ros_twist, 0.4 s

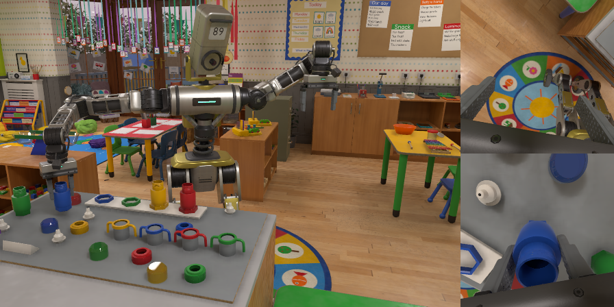R 303 -548 88, 0 0 -100, 41 -91 0, 54. L 337 386 370, 0 0 -100, 0 -100 0, 110. Base. Camera 1593 -222 571, -94 20 -27, 21 98 0

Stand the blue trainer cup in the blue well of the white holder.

right_twist: {linear: {x: -0.123, y: 0.196, z: 0.046}, angular: {x: 0.00, y: 0.01, z: -0.18}}
right_gripper: {position: 0.049}
left_twist: {linear: {x: 0.000, y: 0.000, z: 0.000}, angular: {x: 0.00, y: 0.00, z: 0.00}}
left_gripper: {position: 0.110}
cmd_vel: {linear: {x: 0.000, y: 0.000}, angular: {z: 0.000}}
